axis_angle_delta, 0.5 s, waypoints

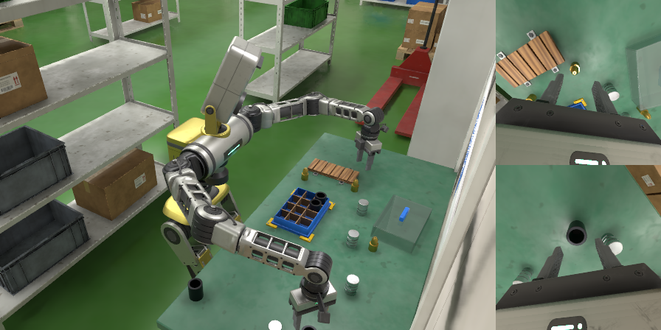R 572 -360 102, -1 0 -100, -63 -78 0, 62. L 482 386 142, 0 0 -100, 76 -65 0, 55. Base. Camera 758 -1018 1059, -41 71 -57, 86 51 1

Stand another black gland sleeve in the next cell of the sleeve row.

right position: 1.0 -0.2 -2.1; rotation: -0.16 -0.13 -0.98 1.7
left position: 0.7 1.3 0.1; rotation: 0.25 -0.95 -0.17 0.2
base: 0.0 0.0 0.0
